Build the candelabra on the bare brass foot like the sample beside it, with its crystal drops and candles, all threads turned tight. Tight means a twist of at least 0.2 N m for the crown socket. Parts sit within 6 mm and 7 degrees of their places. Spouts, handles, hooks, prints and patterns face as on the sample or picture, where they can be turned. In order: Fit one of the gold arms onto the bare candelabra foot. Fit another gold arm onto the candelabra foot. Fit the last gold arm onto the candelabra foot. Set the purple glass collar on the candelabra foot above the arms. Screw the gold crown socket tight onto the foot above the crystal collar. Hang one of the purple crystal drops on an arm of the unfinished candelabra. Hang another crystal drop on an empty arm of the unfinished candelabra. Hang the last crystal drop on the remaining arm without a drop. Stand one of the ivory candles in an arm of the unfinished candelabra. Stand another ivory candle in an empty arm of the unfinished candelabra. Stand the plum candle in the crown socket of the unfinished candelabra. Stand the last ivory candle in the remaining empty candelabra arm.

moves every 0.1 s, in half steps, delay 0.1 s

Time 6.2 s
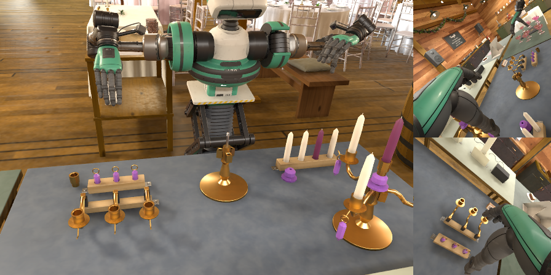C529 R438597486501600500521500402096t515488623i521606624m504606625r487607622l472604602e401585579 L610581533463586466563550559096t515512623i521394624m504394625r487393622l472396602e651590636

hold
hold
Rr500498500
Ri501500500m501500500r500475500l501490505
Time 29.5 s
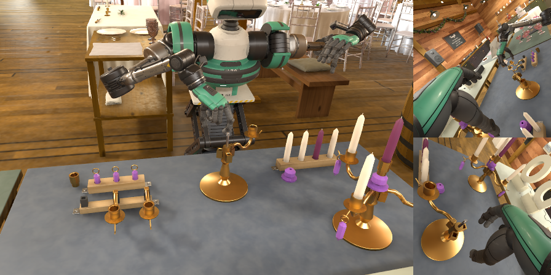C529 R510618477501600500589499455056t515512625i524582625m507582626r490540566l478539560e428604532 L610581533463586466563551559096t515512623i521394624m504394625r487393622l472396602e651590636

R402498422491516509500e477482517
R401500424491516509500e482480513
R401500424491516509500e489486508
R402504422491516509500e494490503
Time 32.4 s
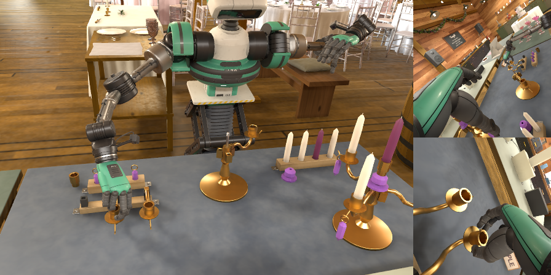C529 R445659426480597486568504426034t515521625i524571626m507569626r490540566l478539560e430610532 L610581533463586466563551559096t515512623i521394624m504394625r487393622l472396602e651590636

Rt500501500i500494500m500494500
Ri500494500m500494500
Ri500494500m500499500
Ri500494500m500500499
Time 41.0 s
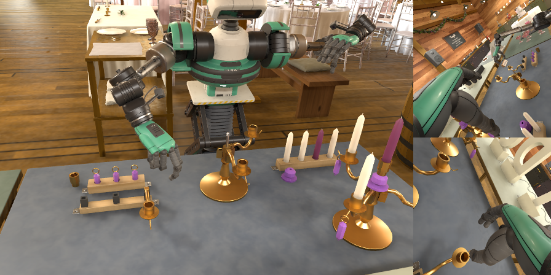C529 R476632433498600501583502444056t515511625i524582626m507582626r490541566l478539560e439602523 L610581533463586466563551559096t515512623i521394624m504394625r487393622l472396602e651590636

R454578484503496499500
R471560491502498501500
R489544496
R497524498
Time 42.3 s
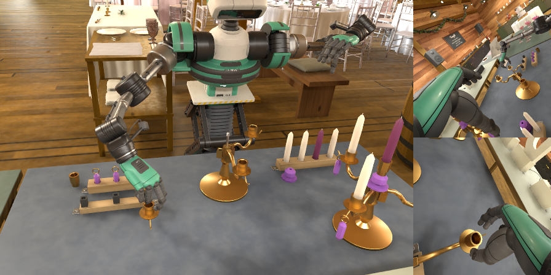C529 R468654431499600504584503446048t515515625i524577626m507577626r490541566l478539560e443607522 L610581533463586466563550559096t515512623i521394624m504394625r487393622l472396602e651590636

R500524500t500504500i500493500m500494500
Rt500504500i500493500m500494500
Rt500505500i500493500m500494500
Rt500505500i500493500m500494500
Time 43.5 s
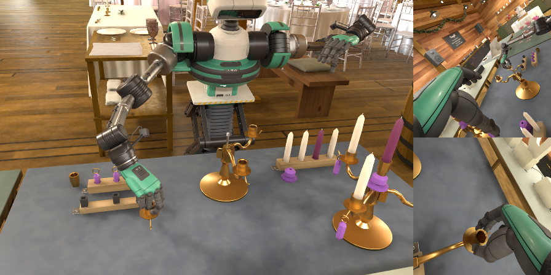C529 R468659431499600504584503446023t515524624i524562626m506562625r490541564l479539558e444609523 L610581533463586466563551559096t515512623i521394624m504394625r487393622l472396602e651590636

Rr500500497l501500498
Rl500500498
Rr500500497l500500498
hold
R500496500r500501497l500501498
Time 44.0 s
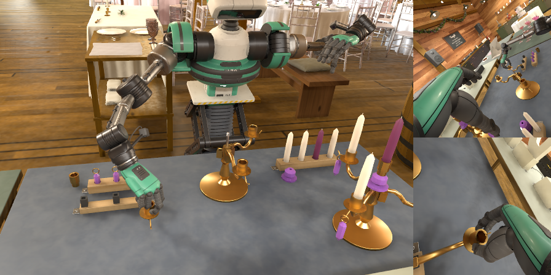C529 R468659431499600504584503446023t515524624i524562626m506562625r490540560l479540554e444609523 L610581533463586466563551559096t515512623i521394624m504394625r487393622l472396602e651590636

R500480500
R500460500
R500442500r499501498l500501498e487476499
R502434505501504498500
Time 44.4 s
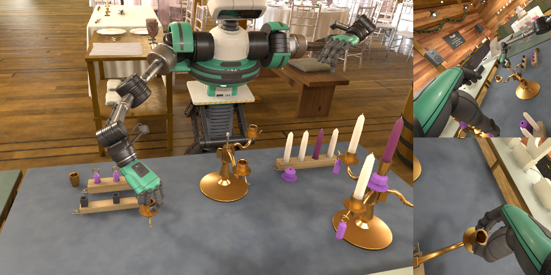C529 R468655431499600504584503446023t515524624i524562626m506562625r490541558l479541552e443608523 L610581533463586466563550559096t515512623i521394624m504394625r487393622l472396602e651590636

R506432522501520498500
R513436542500538500500
R520450559500552500500
R525462567498560499500
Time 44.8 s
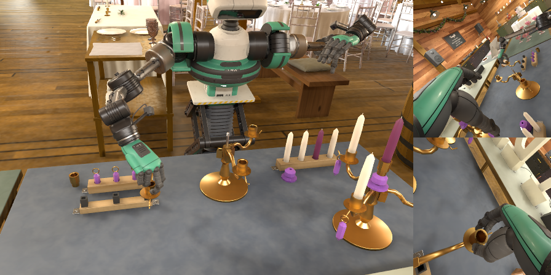C529 R469641435499600503576503435023t515524624i524562626m506562625r490542556l478541551e434606528 L610582533463586466563550559096t515512623i521394624m504394625r487393622l472396602e651590636

R530468569498564499500
R530468569499564497500
R528468568501564498500
R526468567500564500500
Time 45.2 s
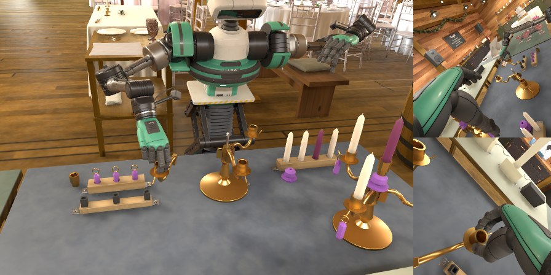C529 R474634449500600501539501408023t515524624i524562626m506562625r490542556l478541551e420605540 L610581533463586466563551559096t515512623i521394624m504394625r487393622l472396602e651590636

R526468567500564500500
R526470567502564501500
R526468567502564501500
R524468564502564501500i497487495r500501500e531506465
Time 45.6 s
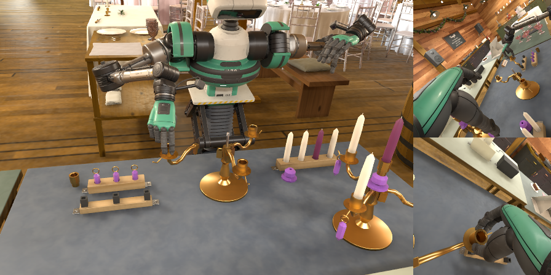C529 R479628463500600500493500400023t515524624i524562626m506562625r490542556l478541551e418603541 L610581533463586466563550559096t515512623i521394624m504394625r487393622l472396602e651590636

R521474553502552501500
R517478539502540501500
R517482535503534502500e524486470
R517484535503532502500e508438473
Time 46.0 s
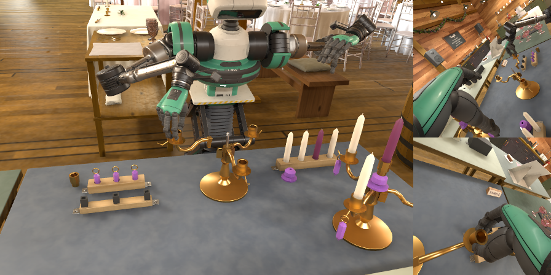C529 R484622474500600499456499410023t515524624i524562625m506562625r490543556l478541551e424605535 L610581533463586466563550559096t515512623i521394624m504394625r487393622l472396602e651590636

R515484534503532502500e498402478
R511484534502532501500e503394483
R509484533502532501500e506396490
R510486535502534501500e517400491
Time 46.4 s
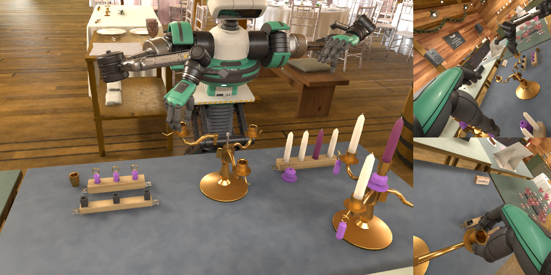C529 R487619481499600500436499423023t515524624i523562625m506562625r490543556l478541551e425588531 L610581533463586466563550559096t515512623i521394624m504394625r487393622l472396602e651590636

R513482539502540501500t501523494e528400491 Le502500501
R513486542502542501500e535408494
R509504528502528501500e524440498
R504522514502514501500e513474498
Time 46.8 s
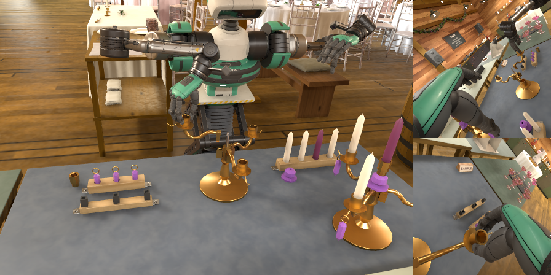C529 R490616489498600500418499443023t514524624i523561625m506562625r490543556l478541551e430568529 L610581533463586466563550559096t515512623i521394624m504394625r487393622l472396602e651590636

R500518504e505492498
Re502494501
hold
hold
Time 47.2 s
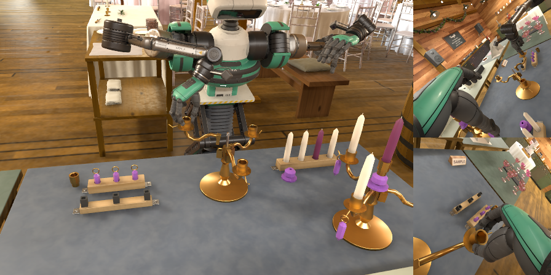C529 R490620491498600501414499449023t514524625i523561625m506562625r490543556l478541551e432564529 L610581533463586466563550559096t515512623i521394624m504394625r487393622l472396602e651590636

R502500501
hold
R501500498
hold
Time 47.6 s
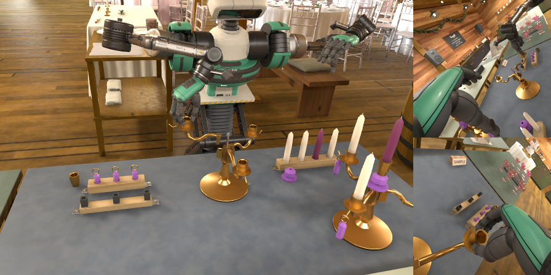C529 R490620491498600501414499448023t514524625i523561625m506562625r490543556l478541551e432564529 L610581533463586466563550559096t515512623i521394624m504394625r487393622l472396602e651590636

R502500501
hold
hold
hold
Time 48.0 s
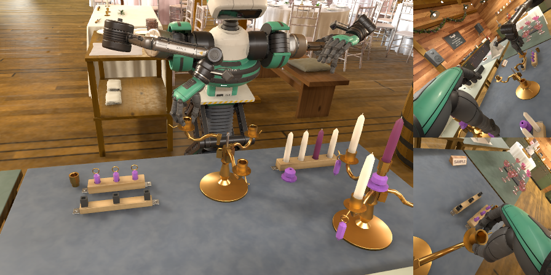C529 R491620491498600501414499448023t514524625i523561625m506562625r490543556l478541551e433564528 L610581533463586466563551559096t515512623i521394624m504394625r487393622l472396602e651590636

R502502501497502496500
R503506502496502495500e501494503
R503506502494504494500e500490504
R503506502494504494500
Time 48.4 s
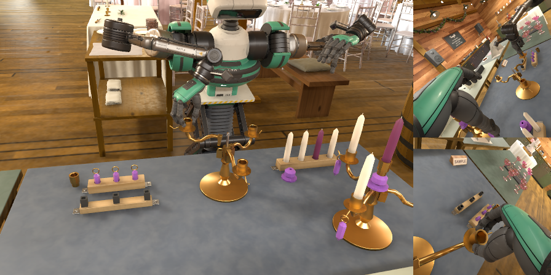C529 R491621491500600499414499449023t514524625i523561625m506562625r490543556l478541551e433564529 L610581533463586466563550559096t515512623i521394624m504394625r487393622l472396602e651590636

R502506501e503490504
R500504500e503486504
R500502500e505486503
R500502500e505486503
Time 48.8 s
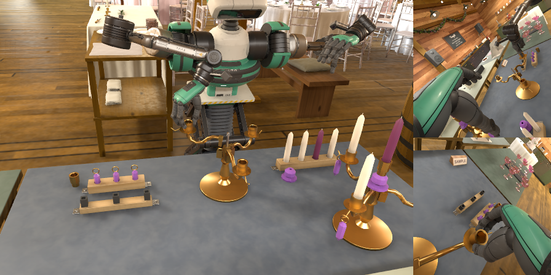C529 R492622491502600497413500450023t514524625i523561625m506562625r490543556l478541551e433561529 L610581533463586466563551559096t515512623i521394624m504394625r487393622l472396602e651590636

R499508502
R500512500
R500518500
R500518500
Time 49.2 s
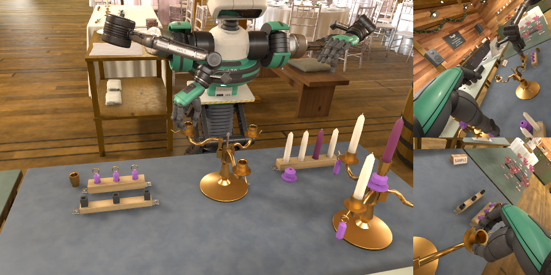C529 R492625491502600497413500451023t514524625i523561625m506562625r490543556l478541551e433560530 L610581533463586466563550559096t515512623i521394624m504394625r487393622l472396602e651590636

R500520500499500502500
R502522501501500503500
R502522501501500503500
R502522501501500503500
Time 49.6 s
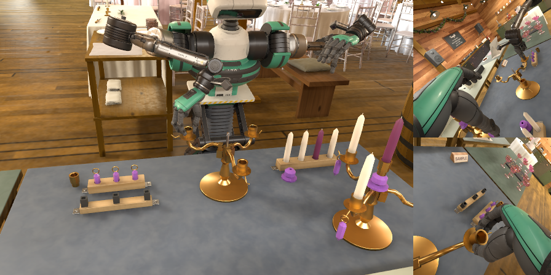C529 R492629491501600497413499451023t514524625i523561625m506562625r490543556l478541551e434562528 L610581533463586466563550559096t515512623i521394624m504394625r487393622l472396602e651590636

hold
R500504500
hold
hold
Rt502518495i499491497m500493497
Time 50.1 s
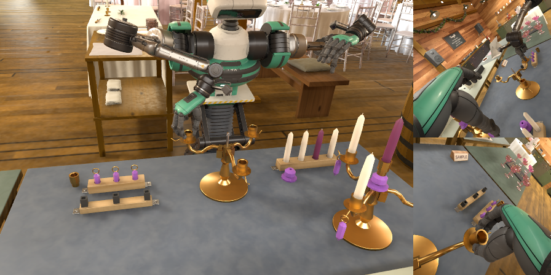C529 R492632491500600497413498451023t514524624i524562625m506562625r490543556l478541551e435563527 L610581533463586466563550559096t515512623i521394624m504394625r487393622l472396602e651590636

Rt501506499i500497499m500498499
Rt500499500i500501500m500501500
Rt500498500
Rt500498500i499501500m500501500
Rt500498500i499502500m500502500
Rt500495500i500507500m500507500r500499501l500499501
Rt501491500i500513500m500514499r500497503l501498503
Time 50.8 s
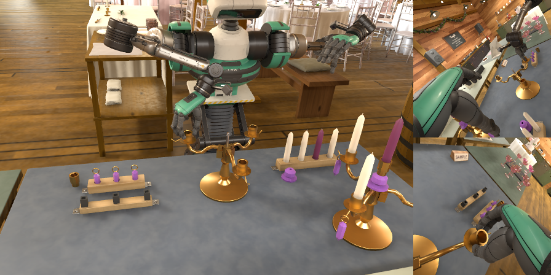C529 R492632491500600497413498451030t514521624i523565626m505566626r490543556l478541551e435563527 L610581533463586466563550559096t515512623i521394624m504394625r487393622l472396602e651590636

Rt501487500i500517500m501519499r500498506l501498505
Ri500513500m501514500l500499503
Rt501496500m501506500r500500503l500500502
Rr500500502l500501503
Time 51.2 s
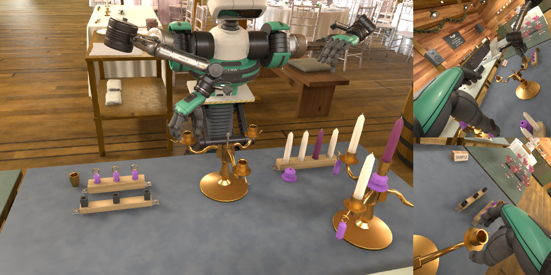C529 R492632491500600497413498450060t515509625i523583626m506585625r490540562l478539555e436563527 L610581533463586466563551559096t515512623i521394624m504394625r487393622l472396602e651590636

Rt500501500r500500502
Rr500500502
R500496500r500500502l500500501
R500480500r500500502
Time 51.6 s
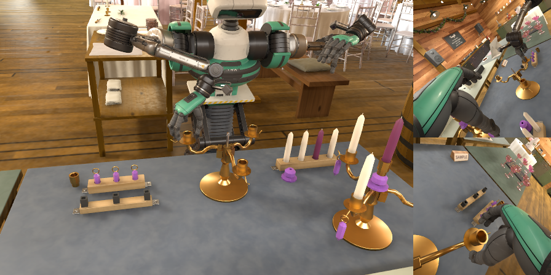C529 R492632491500600497413498451060t515509625i523584626m507585625r490540564l478540558e436563527 L610581533463586466563551559096t515512623i521394624m504394625r487393622l472396602e651590636

R502462501500498500500
R520450502500488500500r500500501l501499501
R545446505502476501500e522470498
R577456506502458501500e540466490
